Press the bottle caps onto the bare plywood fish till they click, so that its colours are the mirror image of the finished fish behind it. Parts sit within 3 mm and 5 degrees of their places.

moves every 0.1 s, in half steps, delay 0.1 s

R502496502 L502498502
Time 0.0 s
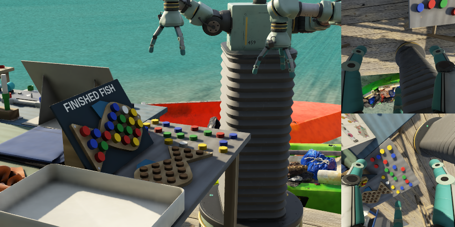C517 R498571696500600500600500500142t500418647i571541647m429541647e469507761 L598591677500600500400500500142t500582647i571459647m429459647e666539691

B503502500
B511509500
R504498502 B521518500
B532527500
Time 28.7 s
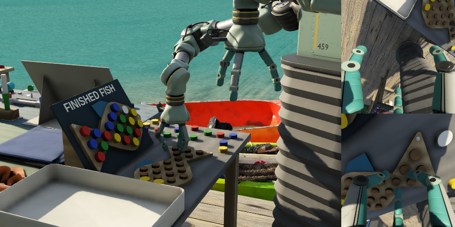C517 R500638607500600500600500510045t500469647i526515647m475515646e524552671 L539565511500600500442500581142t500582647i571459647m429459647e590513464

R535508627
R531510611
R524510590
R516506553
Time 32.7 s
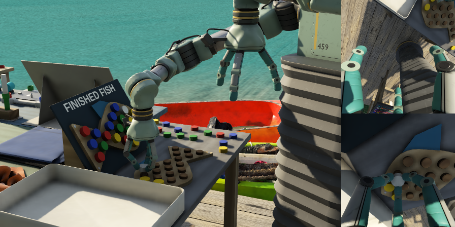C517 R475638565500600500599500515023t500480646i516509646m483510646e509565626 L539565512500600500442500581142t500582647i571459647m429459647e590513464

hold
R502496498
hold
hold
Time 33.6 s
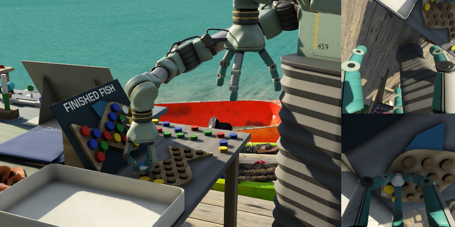C517 R475641564500600500599500515023t500480646i516509646m483510646e509567625 L539565511500600500442500581142t500582647i571459647m429459647e590513464

R504538502
R502536500
R504534502
R504532502
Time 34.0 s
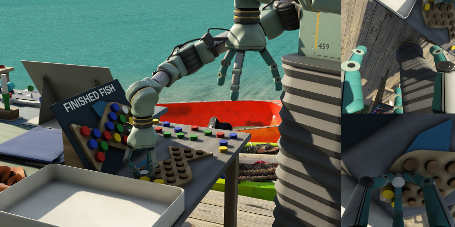C517 R475644565499600499599501515022t500481645i517510646m483510645e510569624 L540565512500600500442500581142t500582647i571459647m429459647e590513464

hold
hold
hold
R504512502t500517492i477487487m522487487
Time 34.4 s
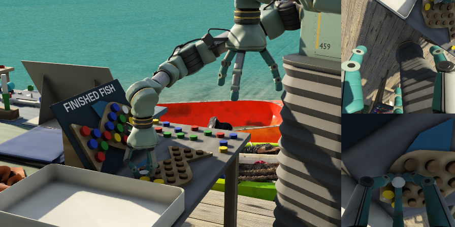C517 R475644564499600499599501515022t500481645i517510645m484510645e510569624 L539565511500600500442500581142t500582647i571459647m429459647e590513464

R504498502t500506498i492495497m508495497
R504494502t500499500i500500501m500500501
R504494502t500498500i501501500m499501500
R506492501t500497500i502501500m498501500
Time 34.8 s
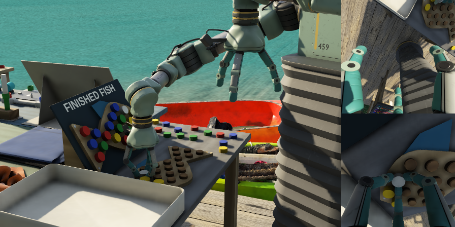C517 R475643564500600500599500515027t500479646i519511646m482512646e510568624 L538565511500600500442500581142t500582647i571459647m429459647e590513464

R506486501t500496499i503501499m497501499
R506468501t500492500i507503500m493503500
R508452503t500493501
R529454521500502500500i504503501m495502501
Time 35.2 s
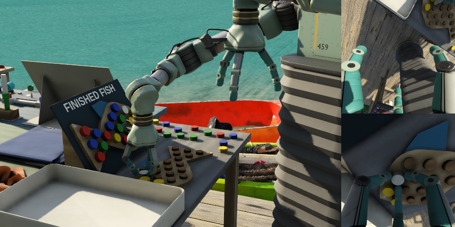C517 R475639565499600500599501515040t500472646i524514646m476514646e509566626 L539565511500600500442500581142t500582647i571459647m429459647e590513464

R557470544500504500500t500498501
R584488569500506500500
R600496581500508500500t500499500i501500500
R606498587500508500500
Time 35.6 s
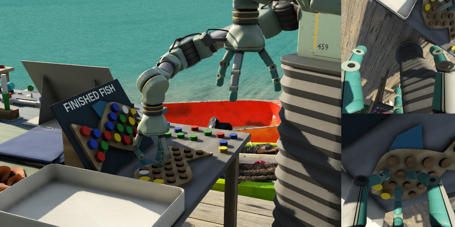C517 R486636574499600500599501512044t500470647i526515647m474515647e512565640 L539565511500600500442500581142t500582647i571459647m429459647e590513464

R608500586500508498500
R606502585502508498500
R606504585502508498500
R606504585500508500500
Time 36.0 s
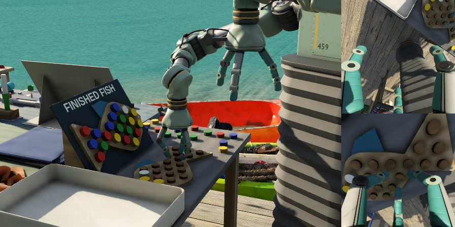C517 R505637589499600500600501507044t500470646i526515647m474515647e518562657 L539565512500600500442500581142t500582647i571459647m429459647e590513464

R606504587500506500500
R606506587500506500500
R606506585500508498500
R608508584500508498500
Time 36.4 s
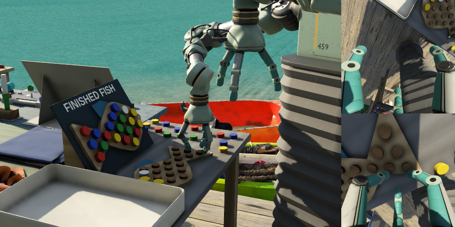C517 R525638606499600500600501502044t500470646i527515647m474515647e526557671 L539565512500600500442500581142t500582647i571459647m429459647e590513464

R604510583500508498500
R593512572502506500500
R573510558502506500500
R544506533
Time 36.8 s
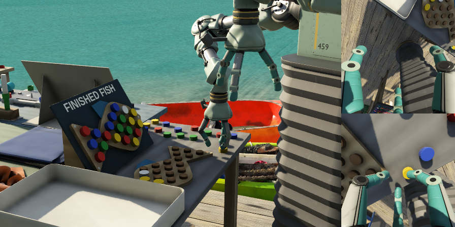C517 R538640618499600500600501499044t500470646i527515647m474515647e532551680 L539565512500600500442500581142t500582647i571459647m429459647e590513464

R522502516
hold
hold
R502514500t500504500i496498500m503498500
R502528500m504498500
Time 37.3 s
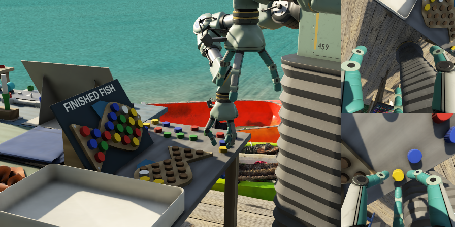C517 R541641620500600500600500498044t500470646i526515647m474515647e533550681 L539565511500600500442500581142t500582647i571459647m429459647e590513464

R502530502t500504500i496498500m504498500
R502516500498498500500t500504500i496498500m504498500
R502504500t500504500i496498500m504497500
Rt500504500i496498500m504497500
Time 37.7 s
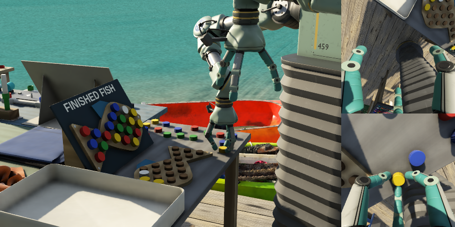C517 R541646620500600500600500499032t500476646i521512647m480512647e533552681 L539565511500600500442500581142t500582647i571459647m429459647e590513464

R502498500500500500500t500504500i496498500m504497500
R502494500t500504500i496498500m505498500
R502474500t500504498i494497497m506497497
R497452494t500513494i483490490m517490490
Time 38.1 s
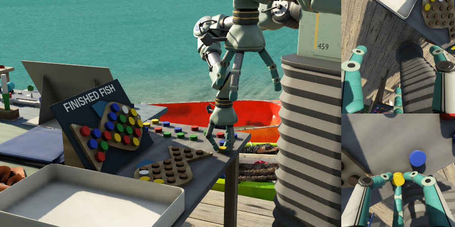C517 R541645620500600500600500499027t500479647i519511647m482511647e533552681 L539565511500600500442500581142t500582647i571459647m429459647e590513464

R474448469500498500500t500521489i473484482m527484482
R445460438500496500500t500523488i471484481m528483480e470520465
R419478411500494500500i472485481e457548440
R408484400500494500500m527484481
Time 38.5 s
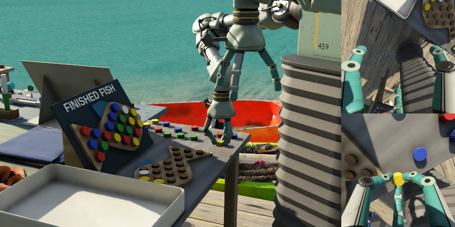C517 R535638614500600500600500500023t500480646i517509646m484509646e529553677 L539565512500600500442500581142t500582647i571459647m429459647e590513464

R408488396500494500500t500522488
R408490398500494500500
R410492397500492502500
R408494398500492502500
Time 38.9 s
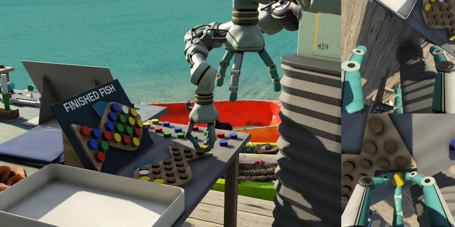C517 R518637596501600500600499504023t500480646i517510646m484509646e521562662 L538565511500600500442500581142t500582647i571459647m429459647e590513464

R408494398500492502500
R408496398500494500500
R408498398500494502500
R408500400500494502500
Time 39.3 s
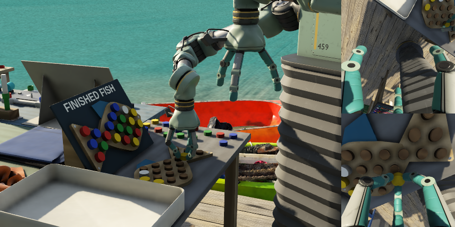C517 R502636578501600500600499508023t500480646i517510646m484509646e514566644 L539565511500600500442500581142t500582647i571459647m429459647e590513464

R413502403500494502500
R422504414500494502500
R449504441
R477500470498498502500
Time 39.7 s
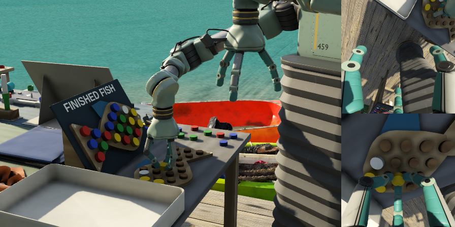C517 R487637562500600501599499512023t500480646i517510646m484509646e510567626 L539565511500600500442500581142t500582647i571459647m429459647e590513464

hold
hold
hold
hold
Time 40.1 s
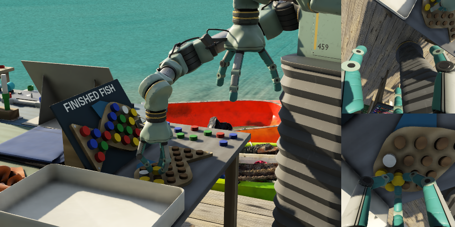C517 R485637560500600500599500512023t500480646i517510646m484509646e510567625 L539565512500600500442500581142t500582647i571459647m429459647e590513464

R502498500
R504504500
R504516500
R504528500
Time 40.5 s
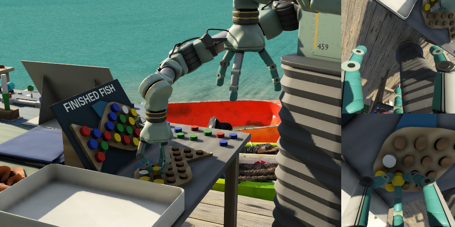C517 R485638560500600500599500512023t500480646i517510646m484509646e510568625 L539565511500600500442500581142t500582647i571459647m429459647e590513464

R504534500
R502538500
R504538500
R504538502
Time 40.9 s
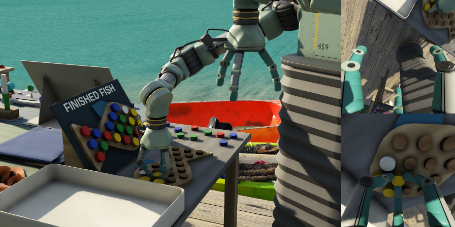C517 R485643559500600499599500512023t500481645i517510645m484510645e511571624 L539565512500600500442500581142t500582647i571459647m429459647e590513464

hold
hold
hold
hold
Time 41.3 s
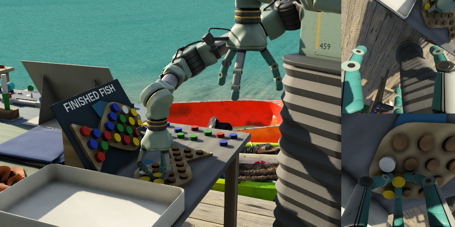C517 R485644560499600499599501512023t500481645i518510644m484510645e511571624 L539565512500600500442500581142t500582647i571459647m429459647e590513464

R504530502
R504520502t500511495i485491493m514491493
R504504502t500499500i499500500m501500500
R504494502t500498500i501500500m499500500
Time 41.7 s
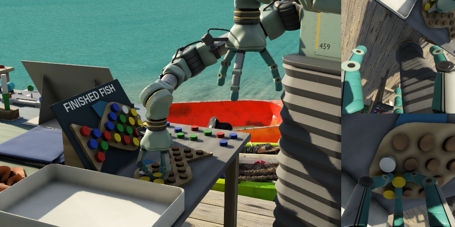C517 R485644559499600500599501512025t500480645i519511645m484511645e511571624 L539565511500600500442500581142t500582647i571459647m429459647e590513464

R504492502t500498500i501501500m498501500
Rt500497500i502501500m497501500
R506488501t500494501i505503501m493503501
R506476501t500493501i507503501m492503501
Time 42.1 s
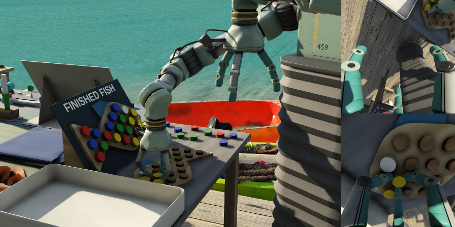C517 R485643559500600500599500512032t500476645i522513645m480512645e511570624 L538565511500600500442500581142t500582647i571459647m429459647e590513464

R504456500t500494501i504502501m494503501
R512452517i502501501
R529464545t500498501
R551482581
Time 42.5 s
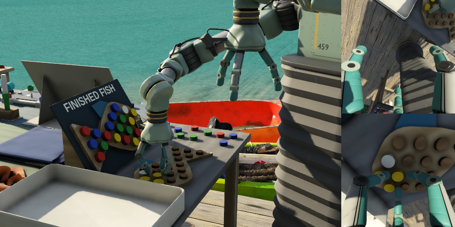C517 R488637564499600500599501512044t500470646i526515646m474515646e510567629 L539565511500600500442500581142t500582647i571459647m429459647e590513464

R566492605
R572496617500502500500
R574496620
R574498618
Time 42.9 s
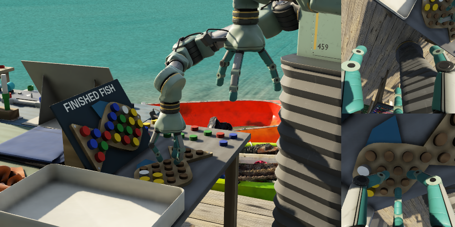C517 R499636584499600499599501511044t500470647i526515647m474515646e515564649 L539565512500600500442500581142t500582647i571459647m429459647e590513464

R576500618502502498500
R574502618
R574502618
R574502620
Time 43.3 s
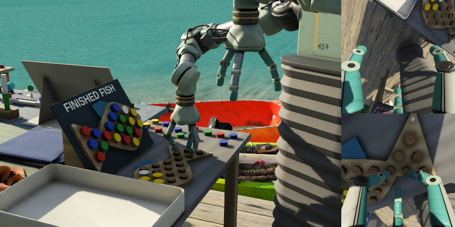C517 R510637602500600500599500511044t500470647i526515647m474515646e523557668 L539565511500600500442500581142t500582647i571459647m429459647e590513464

R574502620
R574502620500502500500
R574502618
R574504618
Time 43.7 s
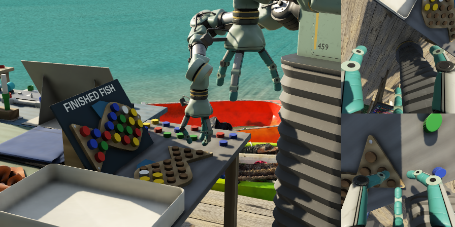C517 R522638623500600500600500510044t500470647i526515647m474515646e532542682 L539565512500600500442500581142t500582647i571459647m429459647e590513464

R574504618
R574506620500502500500
R574506618
R569508611
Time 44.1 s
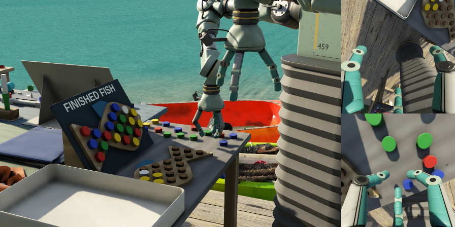C517 R534639644499600500600501509044t500470647i526515647m474515646e538526688 L539565511500600500442500581142t500582647i571459647m429459647e590513464

R559508592
R541506564
R524502534
hold
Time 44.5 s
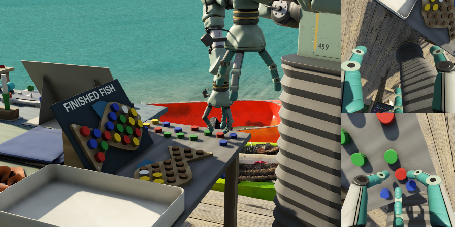C517 R542641657500600500600500509044t500470647i526515647m474515646e540519689 L539565512500600500442500581142t500582647i571459647m429459647e590513464

hold
hold
R502516500502502500500t500504500i497498500m502498501
R502532500t500505500i496498500m503498501
R502532500t500505500i496498500m504498500
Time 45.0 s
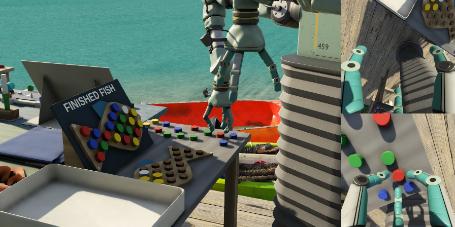C517 R542642657500600500600500509041t500472647i525514647m475514647e540522689 L539565511500600500442500581142t500582647i571459647m429459647e590513464

R502518500t500505500i496498500m505497500
Rt500505500i496497500m505497500
Rt500505500i496497500m505497500
Rt500505500i496497500m505497500
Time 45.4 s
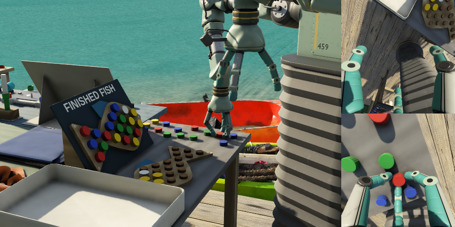C517 R542646657500600501600500508029t500478647i520512647m480511647e539524689 L539565512500600500442500581142t500582647i571459647m429459647e590513464

R504494500t500501500i499500500m501499500
R504474500t500509496i488493494m512493494
R501454494t500518490i477487486m523487485
R488450467t500524486i470483479m530483478
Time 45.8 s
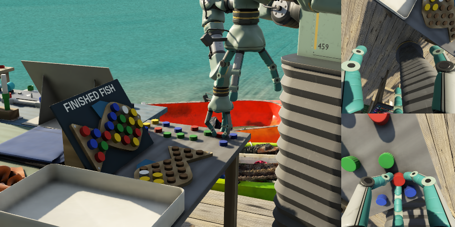C517 R542644657500600501600500508024t500481647i518510646m482510647e540521689 L539565511500600500442500581142t500582647i571459647m429459647e590513464

R472464433i471484480m529483479
R456480400t500522488
R449488383m528483481
R444490376i472483481m528483480
